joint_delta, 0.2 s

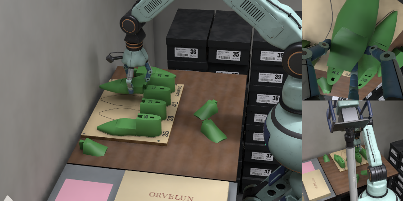R joints 11 37 88 0 44 85, 538 -117 885, 3 -4 -100, -10 -99 3, 59, tips 0 -53 147, 23 19 149, -24 19 148. Torso joints 265. Base. Camera 113 1403 1858, 20 -81 -56, -98 -21 -4

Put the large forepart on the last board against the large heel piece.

R500514508500474496486t500535492i488479493m512478492 B500500500
